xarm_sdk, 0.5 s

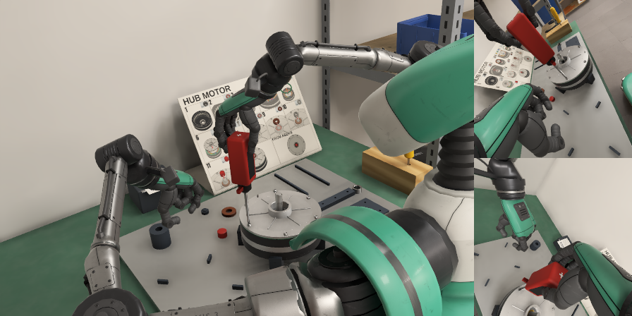R 475 95 309, 1 -2 -100, 87 49 0, 36, tips 15 21 124, 22 72 126, 4 72 125, -13 70 121, -28 83 110. L 485 237 191, -1 0 -100, -31 95 0, 16, tips 17 -25 106, 17 -69 108, 6 -44 74, -10 -40 66, -21 -39 60. Base. Camera -269 554 742, 76 -46 -46, -56 -83 -9
right.set_servo_cartesian([474.7, 95.0, 309.0, 179.8, 1.4, 119.5])
right.set_gripper_position(315)
right.move_thumb(14.5, 21.5, 124.0)
right.move_index(21.8, 71.9, 125.7)
right.move_middle(3.9, 72.2, 125.3)
right.move_ring(-12.6, 69.9, 121.3)
right.move_little(-27.9, 82.5, 109.7)
left.set_servo_cartesian([484.9, 236.6, 191.2, -180.0, -0.4, -162.2])
left.set_gripper_position(141)
left.move_thumb(17.2, -25.2, 106.4)
left.move_index(17.0, -68.6, 107.7)
left.move_middle(6.0, -43.6, 73.9)
left.move_ring(-9.6, -40.4, 66.2)
left.move_little(-21.1, -38.7, 59.8)
base.move(0.0, 0.0, 0.0)

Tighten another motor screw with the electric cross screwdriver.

right.set_servo_cartesian([474.3, 94.1, 299.1, 179.8, 1.4, 119.0])
right.set_gripper_position(178)
right.move_thumb(18.2, 63.6, 106.1)
right.move_index(20.4, 47.1, 117.7)
right.move_middle(4.0, 58.6, 120.5)
right.move_ring(-11.5, 64.0, 119.6)
right.move_little(-27.8, 82.5, 109.7)
left.set_servo_cartesian([484.7, 236.4, 191.3, -180.0, -0.4, -162.2])
left.set_gripper_position(139)
left.move_thumb(17.2, -24.9, 106.5)
left.move_index(16.8, -68.6, 107.7)
left.move_middle(6.0, -43.7, 74.1)
left.move_ring(-9.6, -40.5, 66.2)
left.move_little(-20.9, -38.7, 60.0)
base.move(0.0, 0.1, 0.0)
